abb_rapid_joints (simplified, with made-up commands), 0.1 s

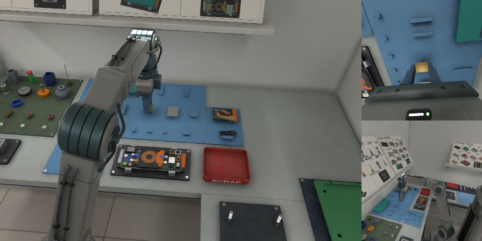R joints 50 19 34 80 -10 85 -97, 509 -209 37, 0 -1 -100, 99 -17 0, 33. Torso joints 159. Base. Camera -253 -221 666, 73 -9 -67, -10 -99 3
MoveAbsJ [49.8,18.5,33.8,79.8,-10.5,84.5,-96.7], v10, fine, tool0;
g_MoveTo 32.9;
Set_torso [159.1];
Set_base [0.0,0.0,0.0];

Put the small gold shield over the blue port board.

MoveAbsJ [52.4,14.1,33.7,85.1,-8.0,83.1,-98.8], v300, fine, tool0;
g_MoveTo 28.5;
Set_base [0.1,0.0,0.0];
